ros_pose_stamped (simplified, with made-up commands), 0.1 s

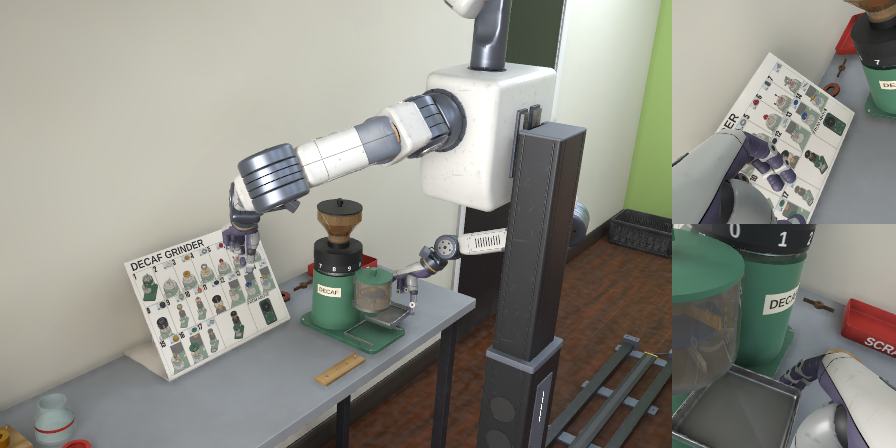R 322 -136 54, -2 38 -93, 100 4 -1, 85, tips 15 -2 125, 24 98 126, 6 98 125, -10 42 56, -22 42 51. L 441 318 292, 0 0 -100, -82 58 0, 29, tips 15 -24 124, 24 -69 125, 6 -69 125, -10 -40 66, -22 -39 60. Base. Camera -642 1353 961, 58 -73 -36, -77 -63 3
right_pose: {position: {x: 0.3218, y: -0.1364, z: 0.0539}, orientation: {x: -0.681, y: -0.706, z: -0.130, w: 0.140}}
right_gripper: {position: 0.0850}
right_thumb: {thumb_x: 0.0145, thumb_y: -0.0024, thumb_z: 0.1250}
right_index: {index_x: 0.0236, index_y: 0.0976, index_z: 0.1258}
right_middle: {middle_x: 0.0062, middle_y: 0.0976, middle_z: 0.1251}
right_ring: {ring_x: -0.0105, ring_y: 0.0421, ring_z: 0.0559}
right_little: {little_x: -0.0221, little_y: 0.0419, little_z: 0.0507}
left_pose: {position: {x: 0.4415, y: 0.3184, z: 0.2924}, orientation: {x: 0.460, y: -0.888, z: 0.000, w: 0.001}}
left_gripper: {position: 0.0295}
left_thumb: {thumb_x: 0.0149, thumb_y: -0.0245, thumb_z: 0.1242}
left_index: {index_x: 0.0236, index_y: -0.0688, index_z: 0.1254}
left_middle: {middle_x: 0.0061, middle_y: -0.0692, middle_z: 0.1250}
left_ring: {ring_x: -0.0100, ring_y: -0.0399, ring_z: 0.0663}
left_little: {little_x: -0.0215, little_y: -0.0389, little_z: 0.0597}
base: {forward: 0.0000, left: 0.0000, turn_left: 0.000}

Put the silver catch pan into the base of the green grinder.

right_pose: {position: {x: 0.3162, y: -0.0886, z: 0.0476}, orientation: {x: -0.693, y: -0.695, z: -0.133, w: 0.138}}
right_gripper: {position: 0.0705}
right_thumb: {thumb_x: 0.0160, thumb_y: 0.0189, thumb_z: 0.1267}
right_index: {index_x: 0.0228, index_y: 0.0873, index_z: 0.1278}
right_middle: {middle_x: 0.0055, middle_y: 0.0859, middle_z: 0.1250}
right_ring: {ring_x: -0.0103, ring_y: 0.0419, ring_z: 0.0560}
right_little: {little_x: -0.0215, little_y: 0.0415, little_z: 0.0508}
left_pose: {position: {x: 0.4418, y: 0.3181, z: 0.2924}, orientation: {x: 0.460, y: -0.888, z: 0.000, w: 0.001}}
left_gripper: {position: 0.0296}
left_thumb: {thumb_x: 0.0146, thumb_y: -0.0245, thumb_z: 0.1243}
left_index: {index_x: 0.0237, index_y: -0.0693, index_z: 0.1253}
left_middle: {middle_x: 0.0056, middle_y: -0.0696, middle_z: 0.1251}
left_little: {little_x: -0.0213, little_y: -0.0389, little_z: 0.0598}
